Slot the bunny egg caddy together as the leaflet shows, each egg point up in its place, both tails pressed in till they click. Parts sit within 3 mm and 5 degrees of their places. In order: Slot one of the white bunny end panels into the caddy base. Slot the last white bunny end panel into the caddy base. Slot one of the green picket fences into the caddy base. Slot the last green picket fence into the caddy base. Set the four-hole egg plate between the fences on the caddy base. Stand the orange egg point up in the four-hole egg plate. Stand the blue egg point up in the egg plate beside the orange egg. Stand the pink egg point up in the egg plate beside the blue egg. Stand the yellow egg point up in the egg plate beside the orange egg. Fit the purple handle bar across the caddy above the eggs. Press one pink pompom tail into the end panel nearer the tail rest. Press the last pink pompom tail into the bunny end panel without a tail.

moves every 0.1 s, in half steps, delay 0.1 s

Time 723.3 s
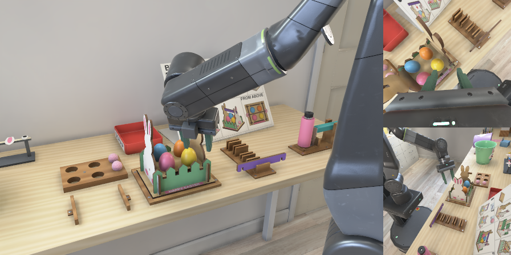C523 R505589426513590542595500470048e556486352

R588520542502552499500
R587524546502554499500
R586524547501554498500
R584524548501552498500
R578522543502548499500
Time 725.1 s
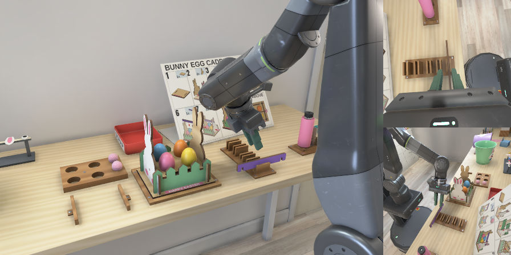C523 R546599446541589519542500409022e551490369

R525546505
R519538507
R512526505
R507512502
hold
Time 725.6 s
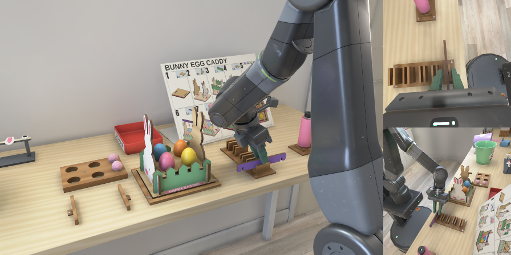C523 R551610447541589519542500409022e549492376

hold
R501498498501500502478
hold
hold
hold
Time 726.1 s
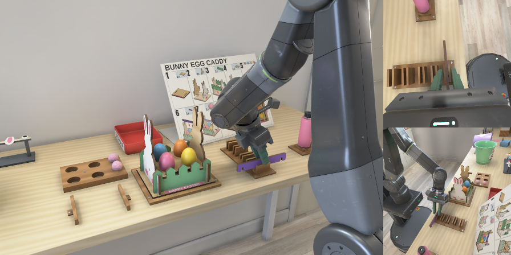C523 R552611447540589519542500409022e549492376

hold
hold
hold
hold
R499472498
R495444497
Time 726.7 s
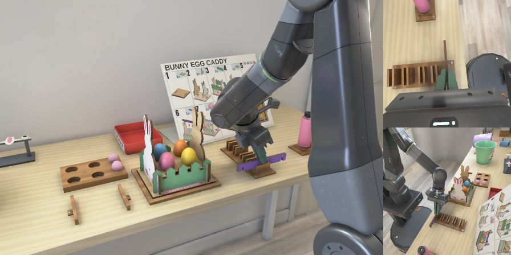C523 R552611447540589519542500409005e549492376

R476426491
R457422482
R438426475
R429434472
R424438471
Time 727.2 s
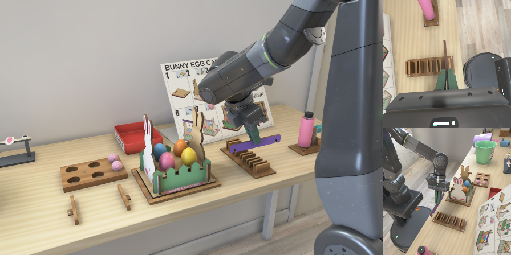C523 R543592444540589520542501409005e553488365

R424438471
R424440471
R424440471
R424440471
R424440471500502500500
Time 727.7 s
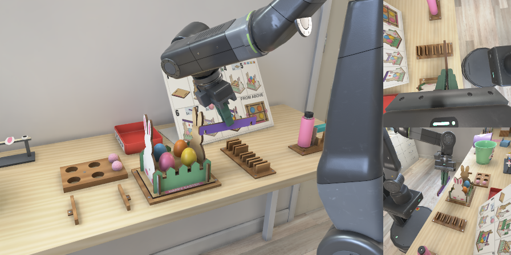C523 R522575436540589519542501409005e552488359

R422440476
R419444483
R419454502
R419470523
R431498536
